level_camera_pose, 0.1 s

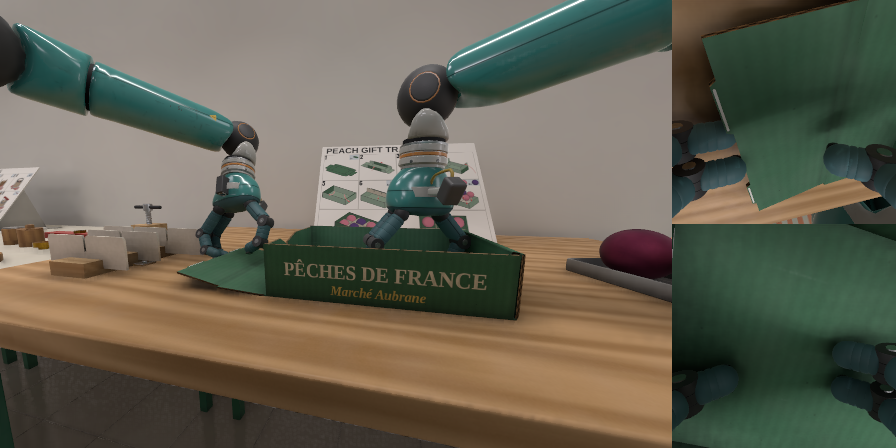R 110 109 302, -2 100 0, -99 -2 -13, 54, tips 0 -35 133, 12 36 136, -12 36 136. L -168 98 364, 10 90 -42, 93 -24 -28, 45, tips 0 31 129, 12 -33 131, -12 -29 131. Base. Camera 117, 0 12 99, 100 0 0
R528527325498600500401498487054t500500500i500500500m500500500 L458524341510590458593476472045t500500500i500500500m500500500 B500500500

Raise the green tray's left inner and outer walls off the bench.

R528531325500600499401500488065t500499500i500507504m500512504 L459523340504592461587478456041i500505500m500503499
